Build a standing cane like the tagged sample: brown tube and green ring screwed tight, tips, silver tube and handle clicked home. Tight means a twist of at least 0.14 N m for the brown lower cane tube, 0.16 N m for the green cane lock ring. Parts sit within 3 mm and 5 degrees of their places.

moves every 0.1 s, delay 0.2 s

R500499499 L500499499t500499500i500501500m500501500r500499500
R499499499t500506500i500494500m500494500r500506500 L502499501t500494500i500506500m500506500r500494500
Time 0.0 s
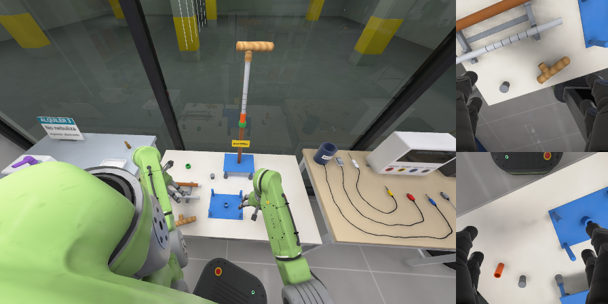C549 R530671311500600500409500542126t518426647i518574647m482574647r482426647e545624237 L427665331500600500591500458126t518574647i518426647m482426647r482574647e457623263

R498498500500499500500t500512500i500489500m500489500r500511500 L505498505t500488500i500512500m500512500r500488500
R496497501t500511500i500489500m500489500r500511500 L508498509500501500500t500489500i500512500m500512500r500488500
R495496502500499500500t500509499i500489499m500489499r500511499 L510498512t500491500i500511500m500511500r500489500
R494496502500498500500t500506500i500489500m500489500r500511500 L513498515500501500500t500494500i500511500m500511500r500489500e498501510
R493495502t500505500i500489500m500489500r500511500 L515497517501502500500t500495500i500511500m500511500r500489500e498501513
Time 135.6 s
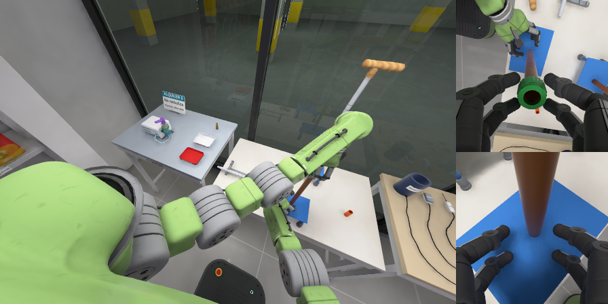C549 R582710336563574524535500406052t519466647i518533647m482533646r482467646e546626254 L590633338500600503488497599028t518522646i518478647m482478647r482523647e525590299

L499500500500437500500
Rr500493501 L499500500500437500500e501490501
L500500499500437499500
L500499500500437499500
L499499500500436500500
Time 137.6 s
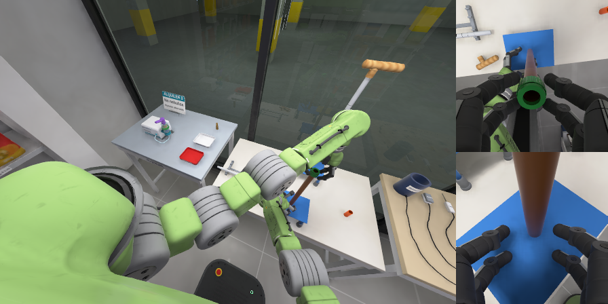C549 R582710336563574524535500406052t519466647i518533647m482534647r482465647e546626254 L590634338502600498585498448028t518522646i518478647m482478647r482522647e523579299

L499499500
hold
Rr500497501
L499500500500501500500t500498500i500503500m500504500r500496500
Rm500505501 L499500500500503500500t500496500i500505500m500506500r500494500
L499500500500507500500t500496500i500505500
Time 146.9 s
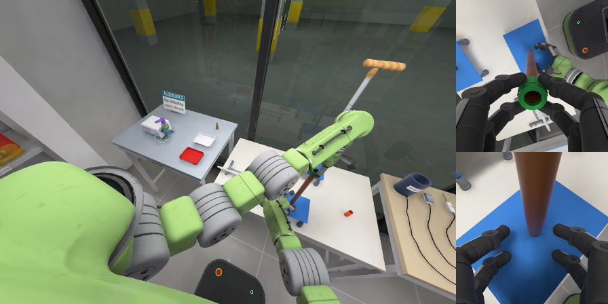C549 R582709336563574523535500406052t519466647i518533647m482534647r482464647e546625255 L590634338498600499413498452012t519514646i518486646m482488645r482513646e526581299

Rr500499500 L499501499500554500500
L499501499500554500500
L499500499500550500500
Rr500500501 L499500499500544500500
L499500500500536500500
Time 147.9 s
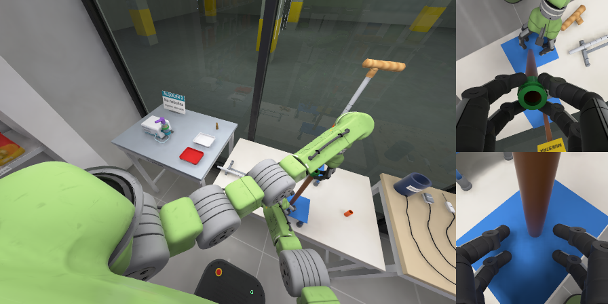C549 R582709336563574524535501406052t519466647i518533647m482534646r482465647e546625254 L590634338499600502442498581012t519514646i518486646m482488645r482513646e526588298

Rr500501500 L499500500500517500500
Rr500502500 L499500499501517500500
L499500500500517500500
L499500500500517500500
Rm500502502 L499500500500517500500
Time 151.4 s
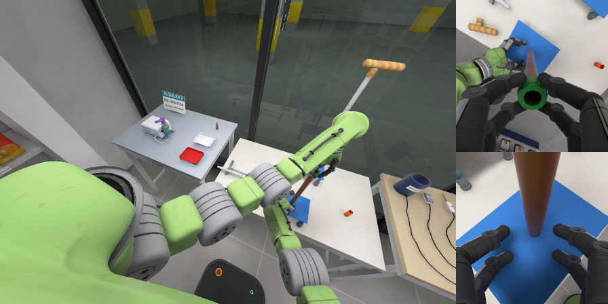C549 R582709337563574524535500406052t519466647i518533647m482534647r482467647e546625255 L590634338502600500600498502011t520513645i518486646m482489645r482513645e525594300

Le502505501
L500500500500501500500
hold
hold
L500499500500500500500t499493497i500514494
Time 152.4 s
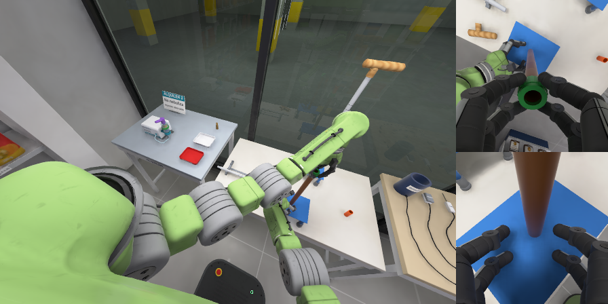C549 R582709336563574523535500406052t519466647i518533647m482534646r482467646e546625255 L590634338502600500599498510017t520517645i518484646m482486645r482515645e525594299

L498501499500449500500t499503501i500496501m500495501r500505501
L499500499500448500500i500499500m500499500r500501500
L500500499499449500500t500499500i500501500r500499500
L500500500499449500500
L499500500500449500500
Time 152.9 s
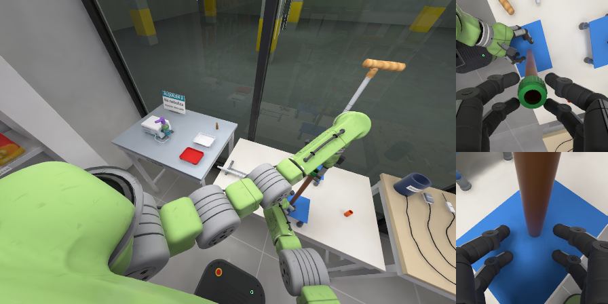C549 R582709336563574523535500406052t519466647i518533647m482534646r482467646e546625255 L590633338502600502556497583029t518523647i518477647m482477647r482523647e525592299

Rr500497501 L499500500500449500500
L500500500500448500500e501493500
L500500500499448500500
L500500500499449500500
L499499500500452500500
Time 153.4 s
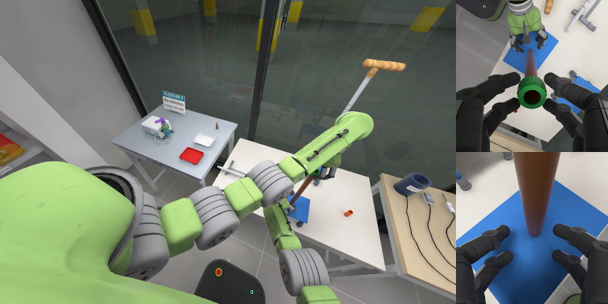C549 R582709336563574524535500406052t519466647i518533647m482534646r482467646e546625255 L590633338500600502460498592028t519522647i518478646m482477647r482522647e525588298

L499500500500469500500
L499500499500488500500
Rr500496501 L499500500
Rm500504502
L499500500500500500500
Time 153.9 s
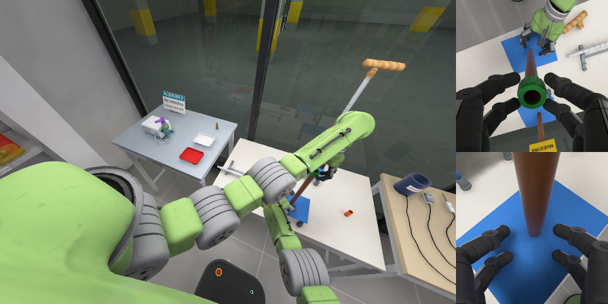C549 R582709336563574524535500406052t519466647i518533647m482534647r482466647e546625254 L590633338499600502430498571028t519522647i518478646m482477647r482522647e525585298

hold
L500500500500501500500t500494500i500505500m500505500r500495500
Rm500504501 L500500500500503500500
R501507496 L500500500500506500500t500494500m500505500r500495500
L499500500500509500500t500494500i500505500m500505500r500495500
Rr500496501 L499499500500513500500t500494500i500505500m500505500r500495500
Rm500505501 L499500500500515500500t500500499i500505500m500505500r500495500
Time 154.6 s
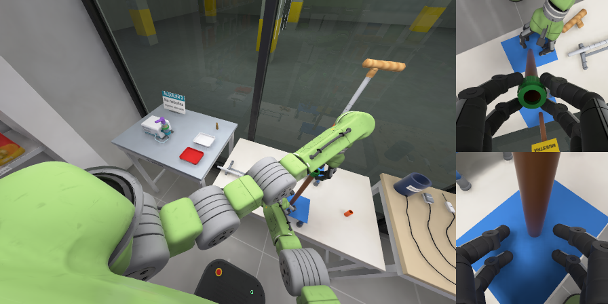C549 R582709336563574523535500406052t519466647i518533647m482534647r482466647e546625255 L590633338499600502436498577016t519515647i518483647m482483647r482517647e525586298

L500500500500516500500t500497498i500504498m500504498r500496498
L500500500500517500500t499493497i500510496m500510496r500489496
L499500500500518500500t499488495i500515493m500514493r500484492
L499500500500518500500i500516493m500515493r500484493
R500507496r500495501 L499500500500517500500
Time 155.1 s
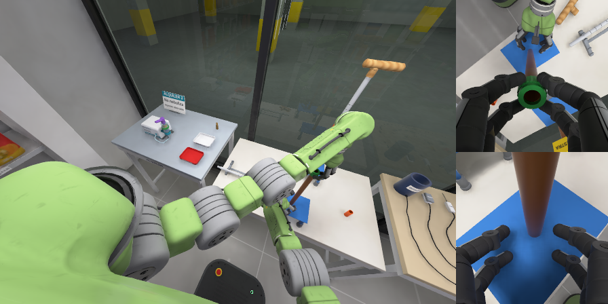C549 R582709336563574523535500406052t519466647i518533647m482534647r482466647e546625254 L590634338500600502460498592010t520511646i518485646m482487646r482513646e525587298

L499500500500517500500m500514494
L499500500500518500500
L499500500500518500500
L499500500500515500500
L499500500500511500500
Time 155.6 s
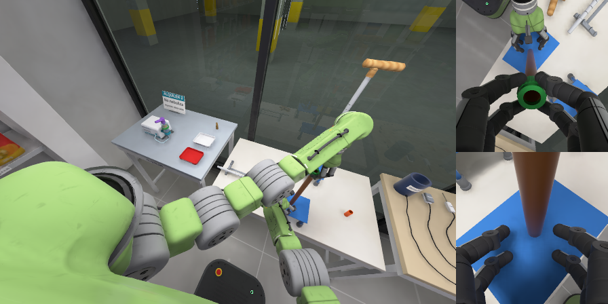C549 R582709336563574524535500406052t519466647i518533647m482534647r482466647e546625254 L590634338500600502489498599008t520510645i518486646m482487645r482513646e525589298

Rm500506501 L499500500500508500500
L499500500500506500500
L499500500501506500500
L499500500500500500500
hold
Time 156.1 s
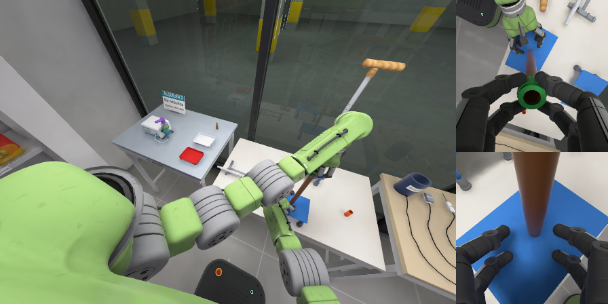C549 R582709336563574524535500406052t519466647i518533647m482534647r482466647e546625255 L590634338500600502502498600008t521510645i518486646m482488645r482513646e525589298

hold
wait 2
R500505496r500494501 Lt499491496
R497496495 Lt499494497i500511495m500510495r500489495
R494486492 Lt499505500i500500499m500498499r500501499
R491477485499498499500m500501500r500498500 L499499499t498517501i500488501m500486501r500514501
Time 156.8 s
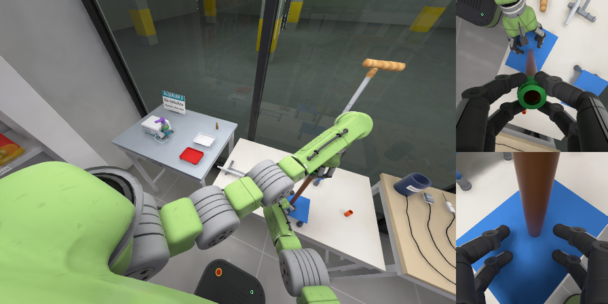C549 R582709336563574523535500406052t519466647i518533647m482535647r482465647e546625253 L590634338500600502501498600008t521510645i518486646m482488645r482513646e525589298

R491476473498496497500m500497499r500503499 L499499498500500500500t498519501i500485501m500483501r500517501
R496485459497494494500m500495499r500505499 L499498497t498519501i500483501m500482501r500518501
R505496449497493492500 L499495497t499508501m500490501r500509501
R518502447499494491500 L499486498t499502500i500497500m500497500r500503500
R529501451502497491500 L497477500
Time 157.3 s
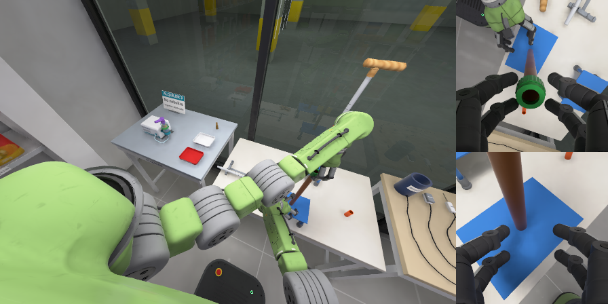C549 R580701323565572525541495409052t519466647i518533647m482536647r482464647e546624234 L590633337500600502500498600044t519530646i518471647m482471646r482530646e525588298

R538500459505500490500 L489471507500498500500m500501500r500499500
R543500466507502490500 L478474514500495500500t500499500
R545499475508504490500 L466489522500492500500e480494509
R543499480508505491500 L458507527500491500500e474506509
R534498487507504493500 L456521528500491500500e474518510
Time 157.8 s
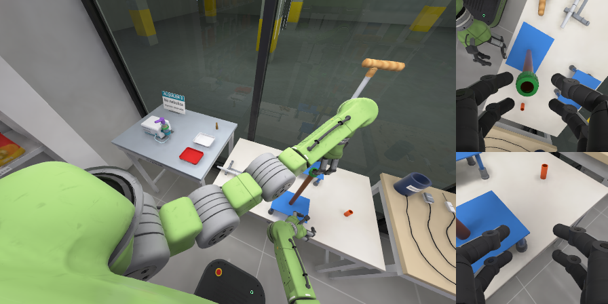C549 R597701302574560531542495409052t519466647i518533647m482534647r482466647e547625215 L584622341500600502496498600045t518530646i518469647m482470646r482530647e520583301

R524499490505503495500 L458530526500491500500
R512499495503502497500 L464535523500492500500
L467539521500493501500
L471540518500494501500
L474538516500494500500
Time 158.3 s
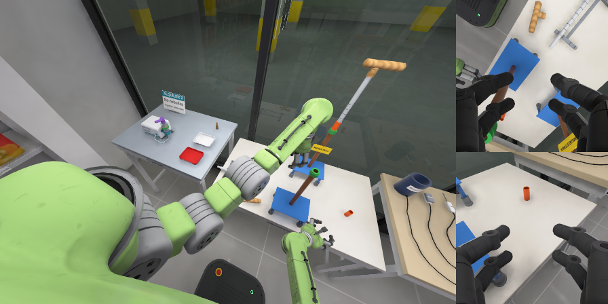C549 R611700297580550532537500407052t519466647i518533647m482534647r482466647e547628213 L565636355500600502481498598044t518530646i518469647m482470646r482530647e508595304

L480530512
L486520507500497500500
L493510503
R500499499
L500499499501500500500
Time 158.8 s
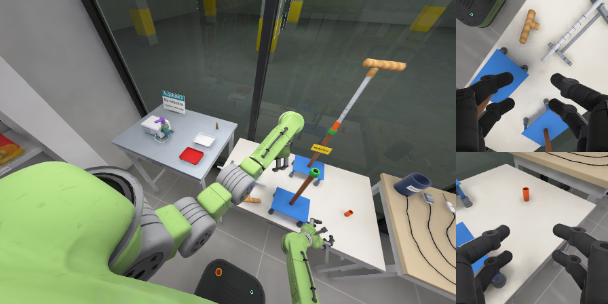C549 R611700297580550532537500407052t519466647i518533647m482534647r482466647e547628213 L555651361500600501473499596044t518530646i518469647m482470646r482530647e503604306

hold
L499499499
hold
hold
L498499499
R499499500
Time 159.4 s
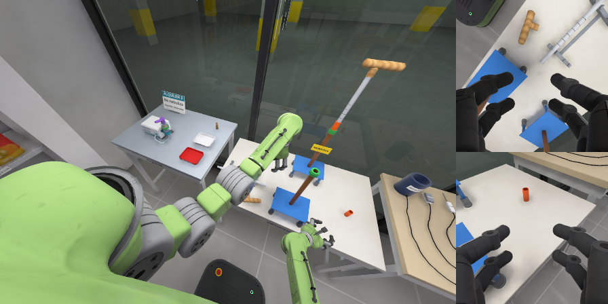C549 R611700297580550532537500407052t519466647i518533647m482534647r482466647e547628213 L554652362500600502473498596044t518530646i518469647m482470646r482530647e503604305

L498498499
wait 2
L499500499
B503499500
B511497500
B523493500
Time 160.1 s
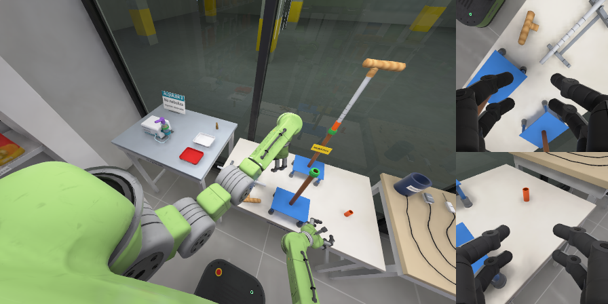C549 R612700297581550532537500407052t519466647i518533647m482534647r482466647e547628213 L554651362500600502473498596044t518530646i518469647m482470646r482530647e503605306

B534489500
B543486500
B549485499
B551484499
B548485500
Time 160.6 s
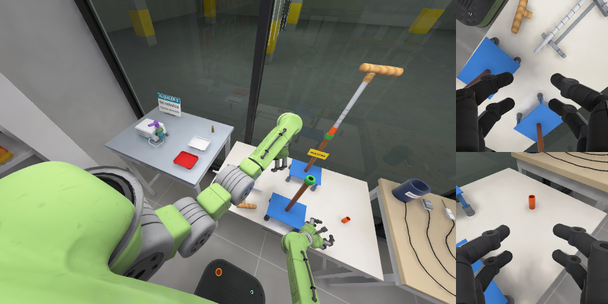C549 R611700297580550532537500407052t519466647i518533647m482534647r482466647e545628211 L554651362500600502473498596044t518530646i518469647m482470646r482530647e500604304

B542486500
R496497496 B534489500
B524493500
B512497500
hold
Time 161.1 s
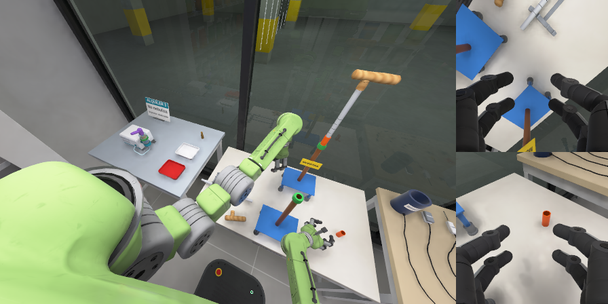C549 R610700296580551532537500407052t519466647i518533647m482534647r482466647e545627211 L553652361499600502473498596044t518530646i518469647m482470646r482530647e501605304

hold
hold
hold
hold
hold
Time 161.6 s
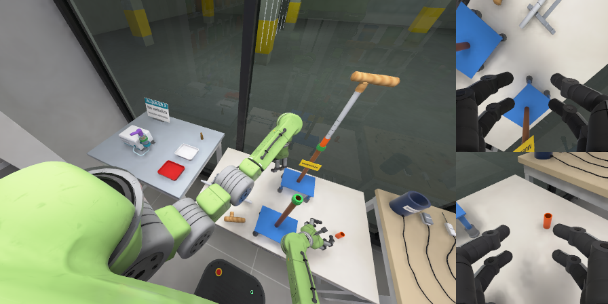C549 R612700297581550532537500407052t519466647i518533647m482534647r482466647e548628214 L555651362500600502473498596044t518530646i518469647m482470646r482530647e503605306

hold
hold
hold
hold
Re501496504 L492508499500503500500
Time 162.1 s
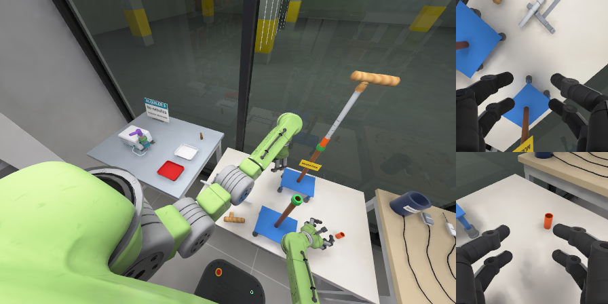C549 R611700297580550532537500407052t519466647i518533647m482534647r482466647e547628213 L554651362500600502473498596044t518530646i518469647m482470646r482530647e502604305

L486519499500506500500
L478530499500509500500
L473537498500511500500
L469541497499512500500
L468542497500513500500
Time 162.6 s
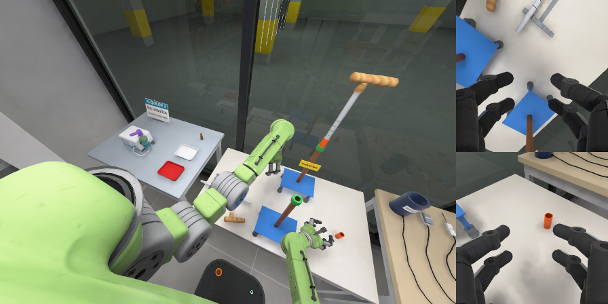C549 R611701297580550532537500407052t519466647i518533647m482534647r482466647e547627214 L547663361500600502484498599044t518530646i518469647m482470646r482530647e496614303

L468542497500513500500
L469542498500513500500
L469543498500513500500
L469543497500513500500
L469543497500513500500
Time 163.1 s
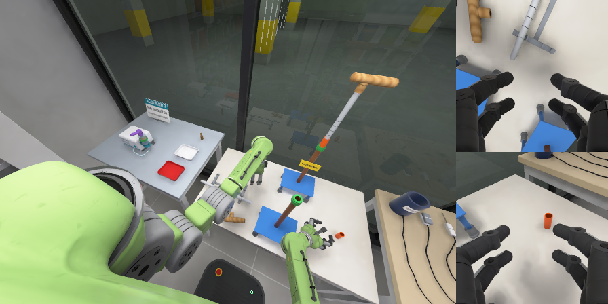C549 R611701297580550532537500407052t519466647i518533647m482534647r482466647e547627214 L529688360500600501510499600044t518530646i518469647m482470646r482530647e486627297

L469542497500513500500
L469542498500513500500
L469541498500513500500
L471538498501512500500
L474535497501511500500
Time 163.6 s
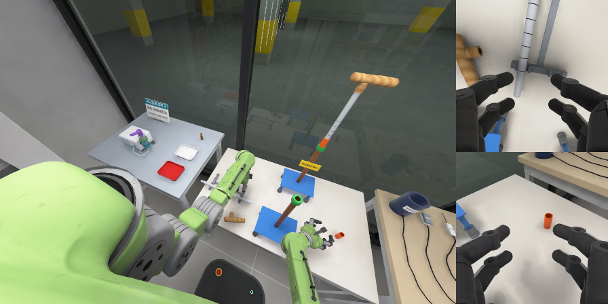C549 R611701297580550532537500407052t519466647i518533647m482534647r482466647e547627214 L514710360500600500532500595044t518530646i518469647m482470646r482530647e478635293

L480527498500508500500
L487517499500506500500
L494508499e499497501
hold
hold
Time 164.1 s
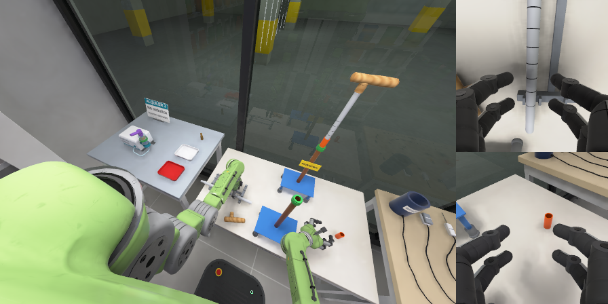C549 R611701297580550532537500407052t519466647i518533647m482534647r482466647e547628214 L506720359500600499543500590044t518530646i518469647m482470646r482530647e474638292

hold
hold
hold
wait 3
Re501496504 L501507500t500496500i500505500m500504500r500495500e503490506
L501515500
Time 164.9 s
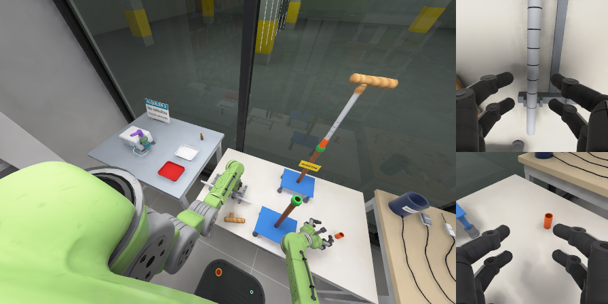C549 R611702297580550532537500407052t519466647i518533647m482534647r482466647e547628214 L507721359500600500543500591044t518530646i518470647m482470646r482530647e474638292

L500520500t500496500i500505500m500504500r500495500
L499522499t500497500i500504500m500504500r500496500
L500517500t500497500i500505499m500505499r500495499
L500512499t500499500i500502500m500501500r500499500
L500506499t500498499i500504499m500503499r500496499
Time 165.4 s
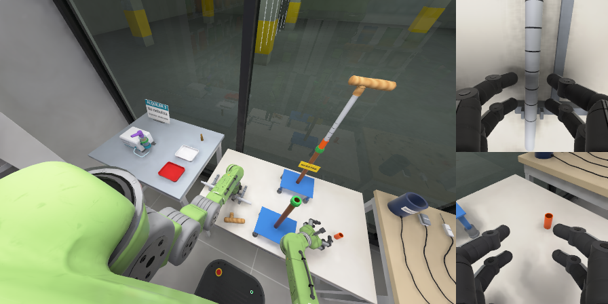C549 R611704297580550532537500407052t519466647i518533647m482534647r482466647e547628215 L507732359500600499543501590032t518524646i518476646m482475646r482524647e477636297

Lt500500501i500499501m500500501r500501501
hold
Lt500501501
Lt500497500i500503500m500502500r500497500
Lt500494500i500506500m500505500r500494500
Lm500505500
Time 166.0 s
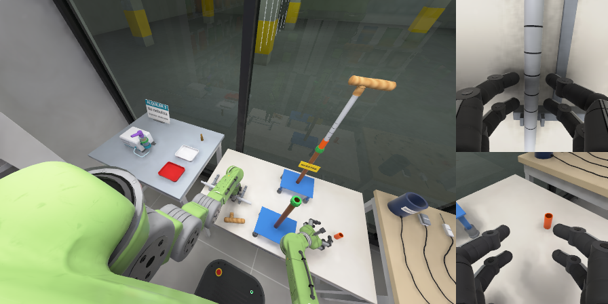C549 R611703297580550532537500407052t519466647i518533647m482534647r482466647e548628215 L507734359500600500543500590030t518523647i518477647m482477647r482523647e477636297

Lt500494500i500505500m500505500r500494500
Lt500494500i500506500m500505500r500494500
Lt500494500i500506500m500505500r500494500
Lt500499500i500501500m500505500r500494500
Lt500494497i500509496m500508497r500492496
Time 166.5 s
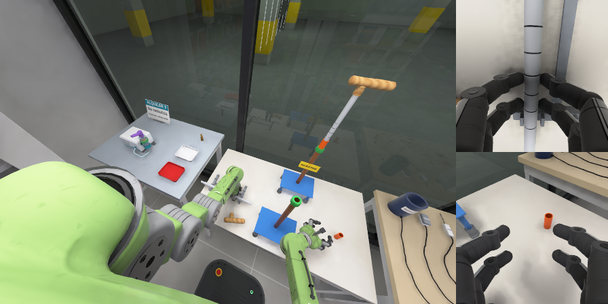C549 R611703297580550532537500407052t519466647i518533647m482534647r482466647e548628215 L507734359500600500543500591015t518515648i518483648m482483647r482515648e477636297

Lt500485492i500522489m500521490r500479489
Lt500476488i500534481m500532482r500468481
L500497500t500475487i500535480m500534481r500466480
L500487500
L500475499
L502463499500498499500
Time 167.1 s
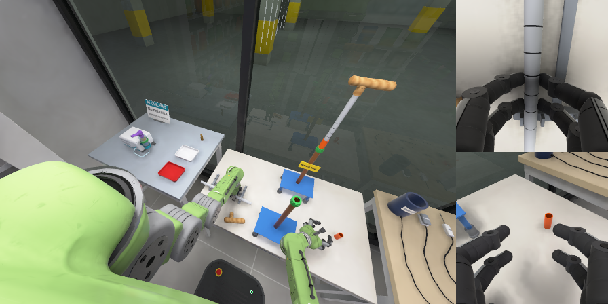C549 R611704297580550532537500407052t519466647i518533647m482534647r482466647e547628215 L507732359500600500543500590012t518513646i518485646m482485646r482513646e476636296

L505456497499494497500
L511450497497488495500
L516448496495482492500
L520446497494479491500
L520446496493478490500
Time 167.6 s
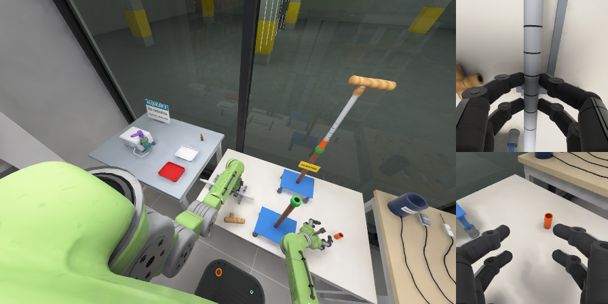C549 R611703297580550532537500407052t519466647i518533647m482534647r482466647e548628215 L511710358508600498528500596012t518513646i518485646m482485646r482513646e474636291

L520445495494478490500
L520445495494478490500
L521445495493478490500
L521446495492478490500e501488502
L521446494491477490500e501489504
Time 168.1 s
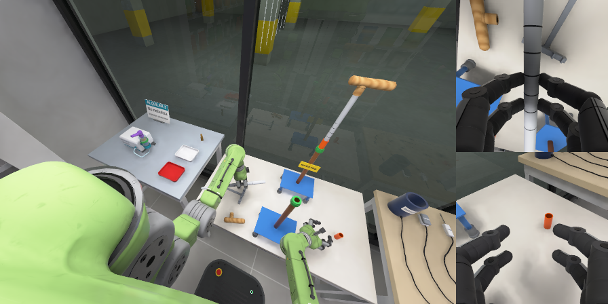C549 R611703297580550532537500407052t519466647i518533647m482534647r482466647e548628215 L521685356525597495494507600012t518513646i518485646m482485646r482513646e473631290

L520446493490477490500
L521445492488477490500
L521446490485478490500
L521446489483478490500
L521447489481477489500
